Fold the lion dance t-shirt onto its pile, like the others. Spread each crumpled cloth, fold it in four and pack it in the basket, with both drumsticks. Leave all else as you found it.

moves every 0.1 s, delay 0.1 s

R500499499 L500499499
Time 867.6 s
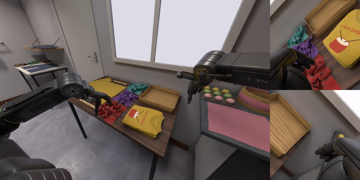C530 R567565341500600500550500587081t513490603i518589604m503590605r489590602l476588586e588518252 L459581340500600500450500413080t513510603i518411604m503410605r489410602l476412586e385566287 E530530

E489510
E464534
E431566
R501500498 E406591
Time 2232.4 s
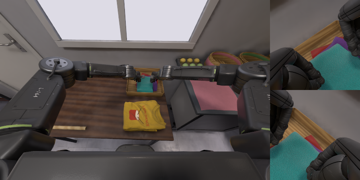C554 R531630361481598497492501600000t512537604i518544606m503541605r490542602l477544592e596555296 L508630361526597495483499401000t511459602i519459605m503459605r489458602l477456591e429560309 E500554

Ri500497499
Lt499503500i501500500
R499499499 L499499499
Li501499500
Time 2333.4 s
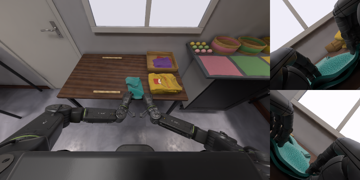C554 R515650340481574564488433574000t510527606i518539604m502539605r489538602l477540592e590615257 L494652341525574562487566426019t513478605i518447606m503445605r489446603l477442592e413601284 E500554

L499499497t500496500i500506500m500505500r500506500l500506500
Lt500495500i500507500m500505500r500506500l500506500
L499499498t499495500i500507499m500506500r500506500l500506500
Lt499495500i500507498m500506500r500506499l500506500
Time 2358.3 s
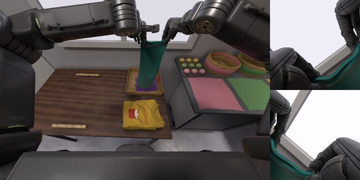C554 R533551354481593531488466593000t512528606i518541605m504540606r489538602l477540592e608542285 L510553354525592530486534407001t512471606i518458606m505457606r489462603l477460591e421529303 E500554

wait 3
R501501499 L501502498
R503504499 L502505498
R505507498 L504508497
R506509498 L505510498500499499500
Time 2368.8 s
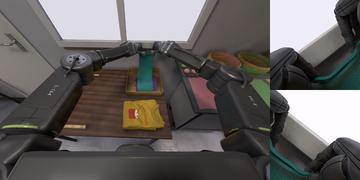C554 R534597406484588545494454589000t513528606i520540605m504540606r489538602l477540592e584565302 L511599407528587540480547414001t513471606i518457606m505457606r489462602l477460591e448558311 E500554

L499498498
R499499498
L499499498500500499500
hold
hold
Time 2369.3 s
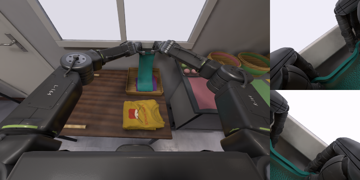C554 R534596406484588545494454589000t513528606i520540605m504540606r489538602l477540592e584564302 L511599407529587540480547414001t513471606i518457606m505457606r489462602l477460591e448557311 E500554

hold
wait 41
R499497499 L499497497
R499496499 L499496498
R499494499 L499494498
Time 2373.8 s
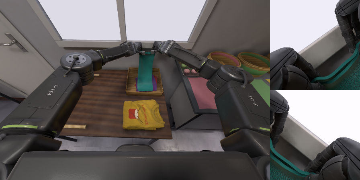C554 R534596406484588545494454589000t513528606i520540605m504540606r489538602l477540592e584564302 L511599407529587540480547414001t513471606i518457606m505457606r489462602l477460591e448558311 E500554

R499492499 L499493498
R500491499 L499492498
R500491499501500500500 L499491498
R500492498 L499492498
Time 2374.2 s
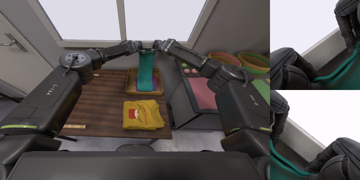C554 R534594406484588545494454589000t513528606i520540605m504540606r489538602l477540592e584563302 L512597407529587540480547414001t513471606i518457606m505457606r489462602l477460591e448557311 E500554

R499493498 L499493498
hold
L499497497
hold
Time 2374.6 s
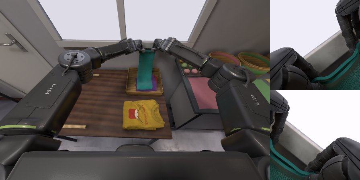C554 R534592406484588545494453588000t513528606i520540605m504540606r489538602l477540592e584563302 L512595407529587540480547414001t513471606i518457606m505457606r489462602l477460591e448555311 E500554

hold
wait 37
R499503499 L499504498
R499508500 L499508499
R499514500501500500500 L498514499501499501500
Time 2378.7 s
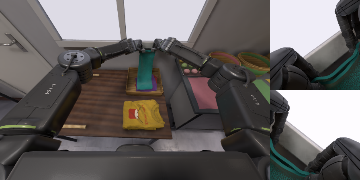C554 R534592406484588545494453588000t513528606i520540605m504540606r489538602l477540592e584563302 L512595407529587540480547414001t513471606i518457606m505457606r489462602l477460591e448555311 E500554

R499518501 L498518500
R499521501 L498522500
R499524501501500500500 L498524500501500500500
R499525501502500500500 L498526500502500500500
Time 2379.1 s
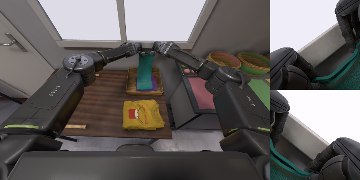C554 R534598407484587546494453588000t513528606i520540605m504540606r489538602l477540592e583566302 L511601408528587541480547414001t513471606i518457606m505457606r489462602l477460591e449559311 E500554

R498526501 L498525500
R498524501 L498525499
R498523501501500500500 L498523499
R499520501501500500500 L498520499501500500500
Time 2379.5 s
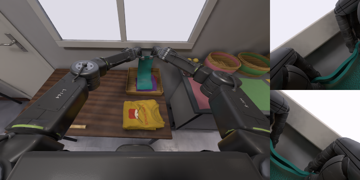C554 R534606408484587547494451587000t513528606i520540605m504540606r489538602l477540592e581571302 L511609409528586542480548415001t513471606i518457606m505457606r489462602l477460591e452565310 E500554

R498517500 L498517499
R499511499 L498511498
R499506499501500500500
L499501497501500500500
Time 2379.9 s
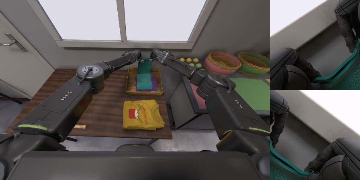C554 R533611408484586548494451587000t513528606i520540605m504540606r489538602l477540592e579574302 L511614410528586543480549415001t513471606i518457606m505457606r489462602l477460591e456568308 E500554

hold
hold
hold
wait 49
R499498493e503497500 L498500491499500500500
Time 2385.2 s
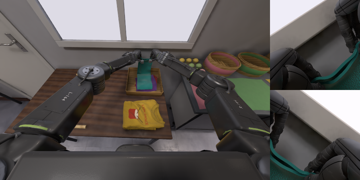C554 R533612409484586548494450587000t513528606i520540605m504540606r489538602l477540592e578575302 L511614410528586543480549415001t513471606i518457606m505457606r489462602l477460591e456569308 E500554

R499497487499499500500 L498498485
R498496480 L497497479499499500500
R498496476498499500500t501520493m500494497 L496495475499499500500
R497497472498499499500t502523491i496490495m500493496 L496496472499499500500
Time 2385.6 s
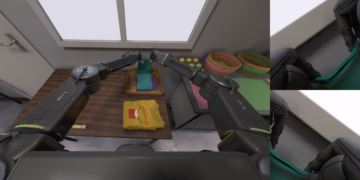C554 R533611406484586548494451587000t513528606i520540605m504540606r489538602l477540592e581574301 L511614407528586542480548415001t513471606i518457606m505457606r489462602l477460591e451569309 E500554

R497498469498499499500t502526489i496488494m500492495 L497497469498499500500e468499499
R497499466497498499500t503528487i496486493m500491495 L497498467497499500500
R498501465496498500500t504531486i497484492 L497499465497499500500
R498503463496497500500t505533484i498482491m500490495 L497502463496498500500
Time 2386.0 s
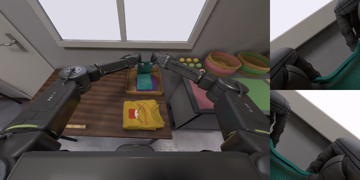C554 R532611396484588546492453588000t512529605i517540605m504539606r489538602l477540592e587575297 L510613398527587541482547414001t513471606i518457606m505457606r489462602l477460591e440570309 E500554

R497507462495497500500 L497506462496498500500
R497510462495497500500m500490494e518501487 L497508462495497500500
R497512462495497500500e517502487 L497511463495497500500
R498515463496497500500e516502487 L497514463495498500500
